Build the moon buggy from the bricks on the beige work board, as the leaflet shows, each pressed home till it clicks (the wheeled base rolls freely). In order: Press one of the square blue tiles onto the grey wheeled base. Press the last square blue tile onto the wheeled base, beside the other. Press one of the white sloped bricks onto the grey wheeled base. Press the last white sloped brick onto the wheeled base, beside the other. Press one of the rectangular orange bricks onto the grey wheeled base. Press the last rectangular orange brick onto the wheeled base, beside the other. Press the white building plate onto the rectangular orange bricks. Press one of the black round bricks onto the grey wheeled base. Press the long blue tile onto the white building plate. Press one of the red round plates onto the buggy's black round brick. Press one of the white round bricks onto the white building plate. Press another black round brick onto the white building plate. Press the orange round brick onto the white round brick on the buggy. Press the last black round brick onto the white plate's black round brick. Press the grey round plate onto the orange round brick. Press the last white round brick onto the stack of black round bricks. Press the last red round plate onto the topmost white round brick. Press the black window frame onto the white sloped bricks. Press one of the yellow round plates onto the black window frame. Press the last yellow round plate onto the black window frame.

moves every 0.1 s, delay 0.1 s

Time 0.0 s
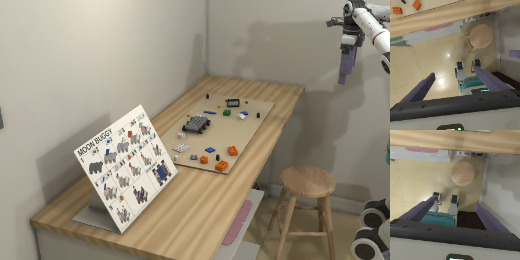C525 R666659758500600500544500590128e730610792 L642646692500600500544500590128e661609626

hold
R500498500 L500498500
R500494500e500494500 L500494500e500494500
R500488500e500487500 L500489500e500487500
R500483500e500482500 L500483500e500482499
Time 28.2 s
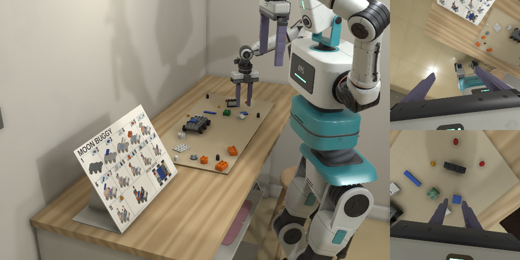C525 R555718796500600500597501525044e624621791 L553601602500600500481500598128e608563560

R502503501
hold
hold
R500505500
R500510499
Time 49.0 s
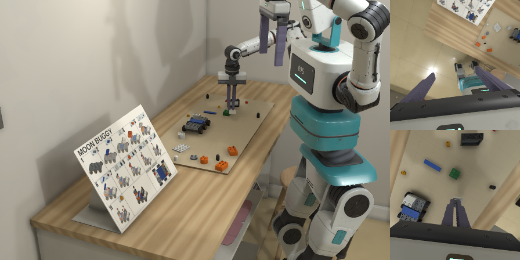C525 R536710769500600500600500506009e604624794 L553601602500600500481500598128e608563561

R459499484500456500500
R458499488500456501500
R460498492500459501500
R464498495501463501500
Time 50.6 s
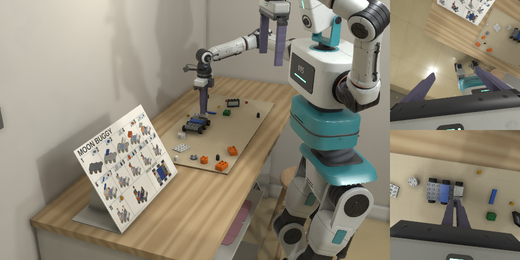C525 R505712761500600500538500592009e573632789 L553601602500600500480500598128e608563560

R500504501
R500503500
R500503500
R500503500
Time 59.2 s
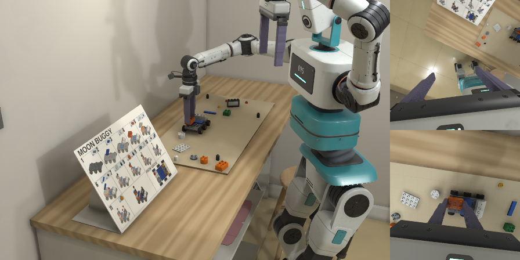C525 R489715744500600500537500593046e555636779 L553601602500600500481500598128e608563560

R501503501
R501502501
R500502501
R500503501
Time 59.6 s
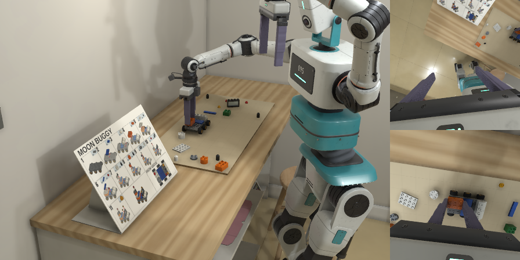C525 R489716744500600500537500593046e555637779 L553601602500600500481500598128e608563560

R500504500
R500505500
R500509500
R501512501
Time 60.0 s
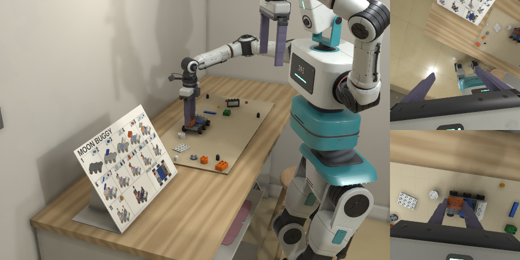C525 R489717744500600500537500593046e555637779 L553601601500600500481500598128e608563560

R501515502
hold
hold
R501513502
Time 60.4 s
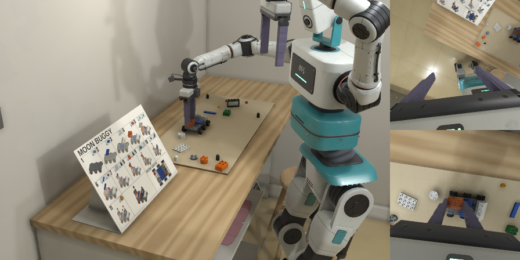C525 R489718744500600500537500593046e555637778 L553601601500600500481500598128e608563560

hold
R501512502
R501506502
R501501502500500500510
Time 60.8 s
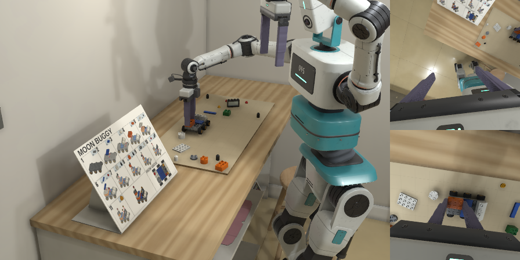C525 R489718744500600500537500593046e555637779 L553601601500600500480500598128e608563560

R501500501
hold
hold
R500498500
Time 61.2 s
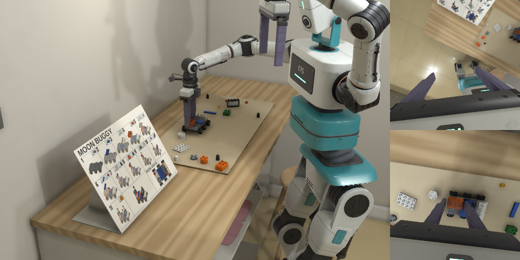C525 R490718745500600500537500593056e555637779 L553601602500600500481500598128e608563561

R500491500
R500485499
R502485494e500492501
R505488486500501499500
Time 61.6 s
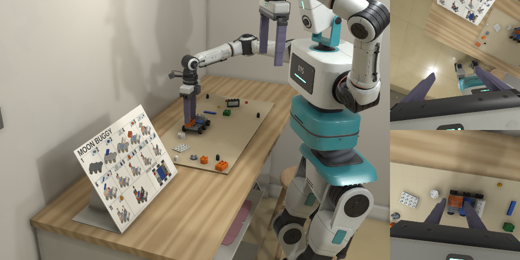C525 R490713744499600500537500593056e556635779 L553601602500600500480500598128e608563561

R509493474500502499500
R513499462500503500504
R518502451500504500500
R521503443500504500500
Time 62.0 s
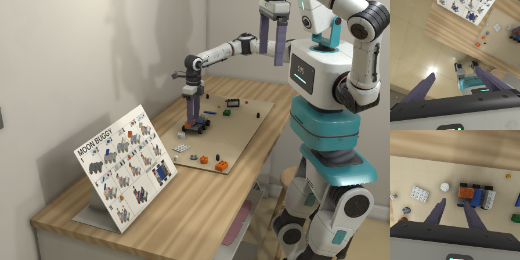C525 R496711728500600500542500591056e552635777 L553601602500600500481500598128e608564561

R522503440500504500500
R522504439500505499500
R523504438499505499500
R522503439499505500500e475505468
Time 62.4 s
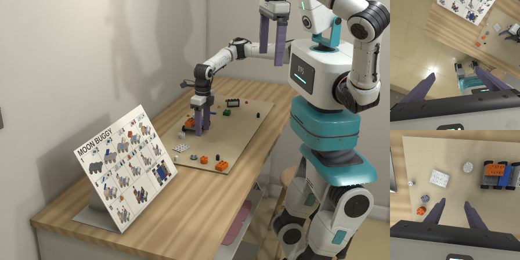C525 R504713704500600501547499588060e544638769 L553601602500600500481500598128e608564561

R522503439499505500500e474505461
R522503439499504500500e476508458
R522504443500504500500e479509456
R519504447499504500500e483507457
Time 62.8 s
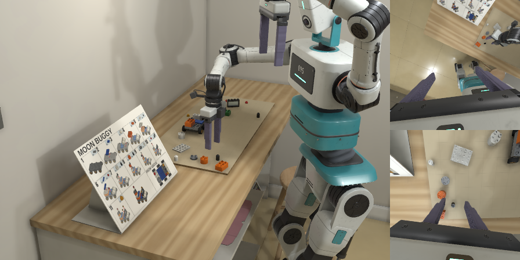C525 R514714677500600501553500585060e533641752 L553601602500600500481500598128e608563561

R516504457499503500500
R511503470499502500500
R506504483
R502505493499501500500
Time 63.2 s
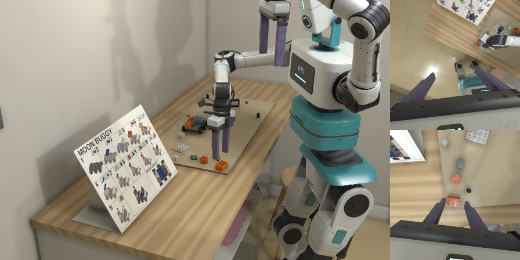C525 R521716660500600500557500582060e527644734 L553601602500600500481500598128e608563560

R501503498
hold
hold
hold
R501505500
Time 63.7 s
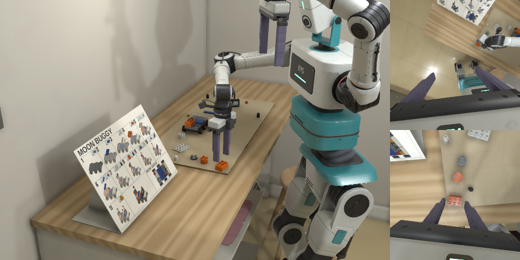C525 R521717659500600500557500582060e527644734 L553601602500600500481500598128e608563560

R502509499
R502511499
R501511499
R501513499
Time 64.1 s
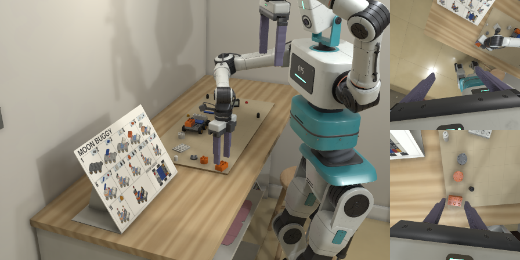C525 R522720659500600500557500582060e528646734 L553601602500600500481500598128e608563560

R500514500
R500510500
R500506500
R500503500
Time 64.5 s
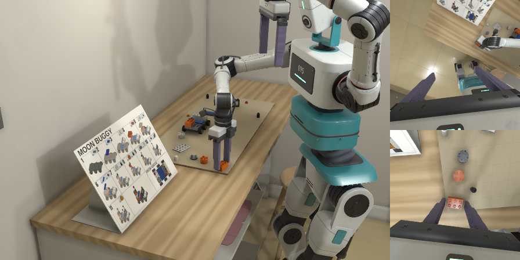C525 R522725659500600500557500582060e528649733 L553601602500600500481500598128e608563560

hold
hold
R500500500500500500460
R500500500501500500460
R500500500501500500460
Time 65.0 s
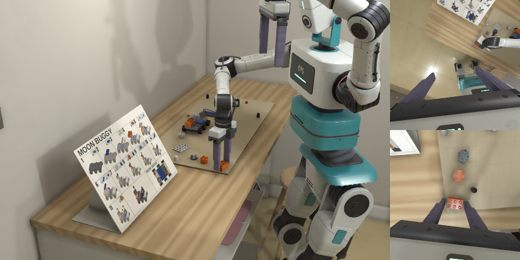C525 R522726659500600500557500582060e528649733 L553601602500600500481500598128e608563560

R500500500500500500460
R500500500500500500490
R500500500500500500490
R500500500500500500490
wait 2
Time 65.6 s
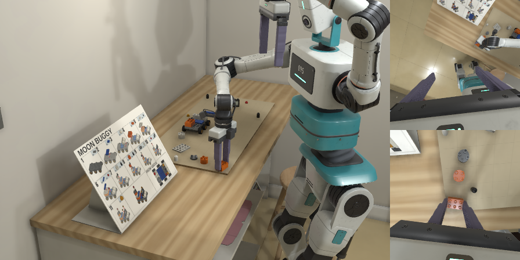C525 R522726659500600500557500582046e528649733 L553601602500600500481500598128e608563560

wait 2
R501491508
R502481517500499500500
R504472532500498499500
R505468546500497499500
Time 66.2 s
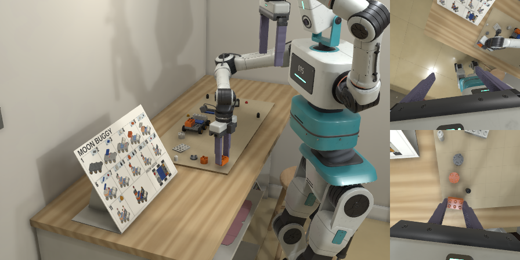C525 R523720664500600500556500583046e528647737 L553601602500600500481500598128e608563560

R504477558500496500500
R502489564501495500500
R497496566501495499500
R491498566501495499500
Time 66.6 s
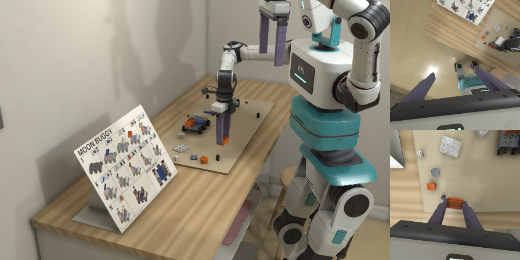C525 R523712693500600499550501587046e542639766 L553601602500600500481500598128e608563560

R483500564501495499500
R475500562501495500500
R469499559501496500500
R465499555501496500500
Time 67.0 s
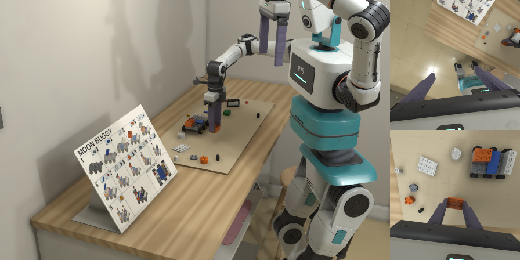C525 R515711718500600500544500590046e555636779 L553601602500600500481500598128e608563560

R465499548501495500500
R467499541501496501500
R475499528500497501500
R485500516e498497499
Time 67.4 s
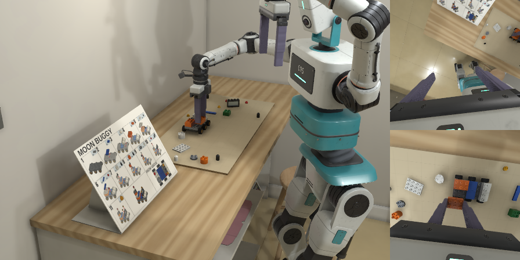C525 R499711739501600499538501592046e560635782 L553601602500600500481500598128e608563560

R493500507e498497499
Re498498499
hold
hold
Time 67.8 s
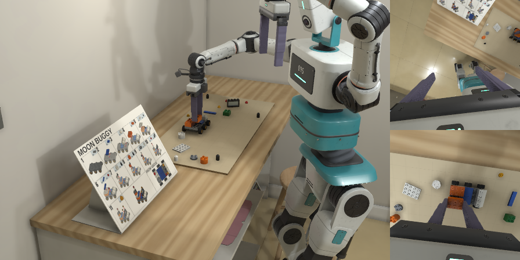C525 R497711741500600500538500592046e559634782 L553601602500600500480500598128e608563560

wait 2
R500503500
R500507501500499500500
R500508501
R500508500
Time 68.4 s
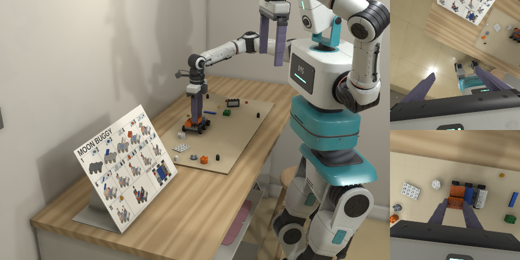C525 R497713741500600500537500593046e559634782 L553601602500600500481500598128e608563560

R499507501
R498506502
R498504502
R499503501
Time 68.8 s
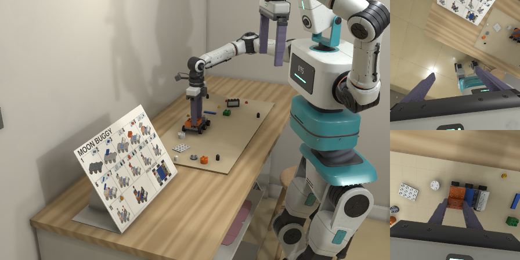C525 R497716741501600500537500593046e559635782 L553601602500600500481500598128e608563560

R500503501
R501503501
R501503501
R500503500
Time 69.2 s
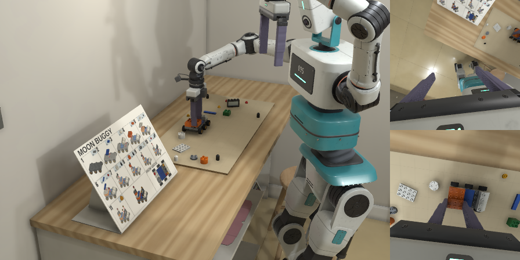C525 R497717742500600500537500593046e559635782 L553601602500600500481500598128e608563560

R500505500
R500508500
R501512501
R501515501
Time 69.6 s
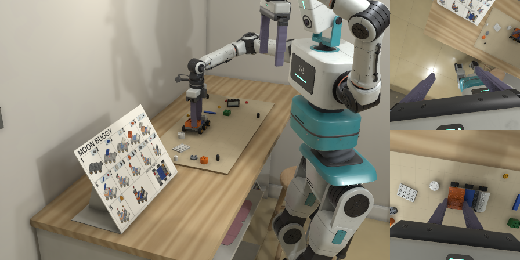C525 R497718741500600499537501593046e559635781 L553601601500600500481500598128e608563560

hold
R501513502
hold
hold
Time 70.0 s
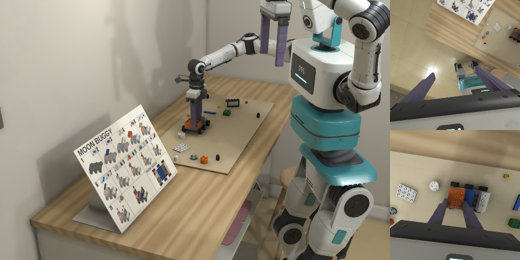C525 R497718741500600500537500593046e558636781 L553601601500600500481500598128e608563560

hold
hold
R501506502
R501501502500500499510
